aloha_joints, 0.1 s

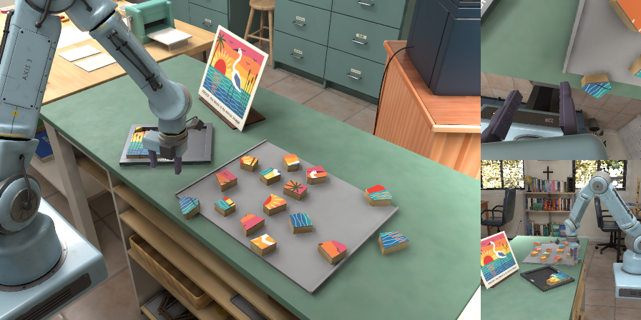R joints -23 30 -40 128 28 40 101, 440 -51 82, -1 4 -100, 39 -92 -4, 57. Torso joints 463. Base. Camera -91 -781 754, 58 56 -59, 69 -73 -1
[-0.397, 0.531, -0.690, 2.239, 0.495, 0.702, 1.754, 0.79, 0.463, 0.000, 0.000, 0.000]

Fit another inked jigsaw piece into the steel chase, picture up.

[-0.324, 0.537, -0.760, 2.277, 0.541, 0.681, 1.871, 0.79, 0.463, 0.000, 0.000, 0.000]
